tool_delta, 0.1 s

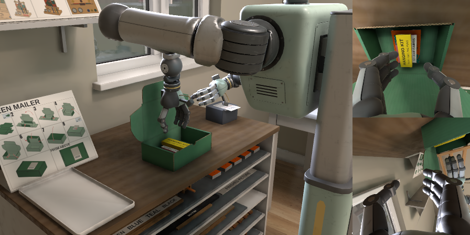R 90 439 1491, -87 31 -38, 35 -14 -93, 52, tips 0 -36 145, 23 34 147, 0 34 147, -23 34 147. L -16 470 1227, 1 99 10, -71 8 -70, 56, tips 0 37 145, 23 -36 147, 0 -36 147, -23 -36 147. Base. Camera 1382, 0 34 94, 100 1 0

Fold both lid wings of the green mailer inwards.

R492467517517486491501t500499500m500500500 L507549487519489520497t500497499i500502500m500502500r500502500 B500500500
